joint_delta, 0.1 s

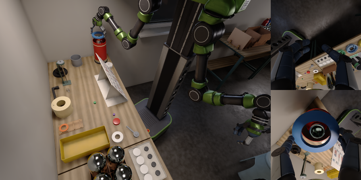R joints 79 16 108 16 -88 159, 211 -712 315, 0 0 -100, -61 80 0, 119, tips 0 -69 146, 12 67 147, -12 67 147. L joints 87 14 119 31 -104 144, 164 665 354, 0 0 -100, 82 57 0, 32, tips 0 25 145, 12 -24 146, -12 -24 146. Torso joints 703. Base. Camera 858 510 1041, -49 -46 -74, -76 64 11

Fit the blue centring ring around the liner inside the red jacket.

R501495497501507497485t500512503i500490503m500491503 Lt500500500i500500500m500501500 B500500500
